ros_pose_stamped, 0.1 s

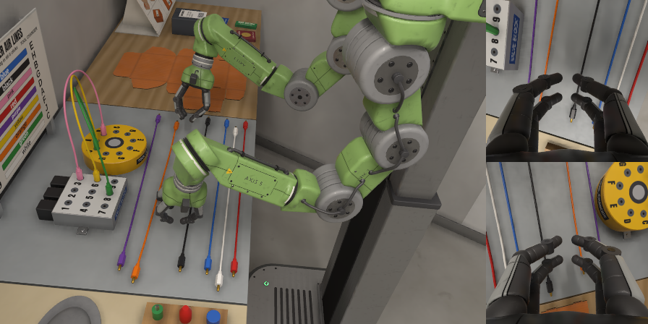R 460 -207 93, 19 35 -92, 98 -12 15, 14, tips 18 -14 146, 18 15 147, -18 15 146, -18 -15 146. L 430 177 86, 20 -28 -94, -97 -19 -15, 14, tips 18 15 146, 18 -15 147, -18 -15 147, -18 15 147. Base. Camera 306 866 839, -2 -76 -64, -99 -5 9
right_pose: {position: {x: 0.4604, y: -0.2072, z: 0.0927}, orientation: {x: -0.723, y: -0.660, z: -0.192, w: 0.069}}
right_gripper: {position: 0.0135}
right_thumb: {thumb_x: 0.0181, thumb_y: -0.0145, thumb_z: 0.1462}
right_index: {index_x: 0.0184, index_y: 0.0150, index_z: 0.1465}
right_middle: {middle_x: -0.0184, middle_y: 0.0151, middle_z: 0.1464}
right_ring: {ring_x: -0.0184, ring_y: -0.0148, ring_z: 0.1464}
left_pose: {position: {x: 0.4300, y: 0.1767, z: 0.0857}, orientation: {x: 0.751, y: -0.637, z: 0.167, w: 0.042}}
left_gripper: {position: 0.0145}
left_thumb: {thumb_x: 0.0184, thumb_y: 0.0155, thumb_z: 0.1463}
left_index: {index_x: 0.0184, index_y: -0.0150, index_z: 0.1465}
left_middle: {middle_x: -0.0184, middle_y: -0.0152, middle_z: 0.1466}
left_ring: {ring_x: -0.0184, ring_y: 0.0149, ring_z: 0.1470}
base: {forward: 0.0000, left: 0.0000, turn_left: 0.000}

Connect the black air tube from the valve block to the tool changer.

right_pose: {position: {x: 0.4323, y: -0.2232, z: 0.0825}, orientation: {x: -0.715, y: -0.689, z: -0.112, w: 0.040}}
right_gripper: {position: 0.0140}
right_middle: {middle_x: -0.0184, middle_y: 0.0152, middle_z: 0.1461}
right_ring: {ring_x: -0.0184, ring_y: -0.0148, ring_z: 0.1461}
left_pose: {position: {x: 0.4148, y: 0.1809, z: 0.0738}, orientation: {x: 0.735, y: -0.670, z: 0.100, w: 0.024}}
left_gripper: {position: 0.0147}
left_index: {index_x: 0.0184, index_y: -0.0147, index_z: 0.1464}
left_middle: {middle_x: -0.0184, middle_y: -0.0147, middle_z: 0.1462}
left_ring: {ring_x: -0.0184, ring_y: 0.0148, ring_z: 0.1470}
base: {forward: 0.0002, left: 0.0000, turn_left: 0.000}
